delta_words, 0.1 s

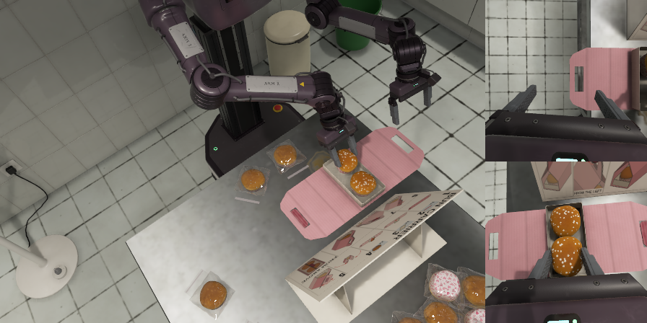R 149 1077 652, 26 89 -38, -83 0 -57, 54. L 362 1052 782, 16 94 -30, -87 -1 -49, 110. Base. Camera 1159, -13 84 52, 99 15 0

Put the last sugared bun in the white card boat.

R right 0 close 1 L right 0 tipaway 0 B500500500
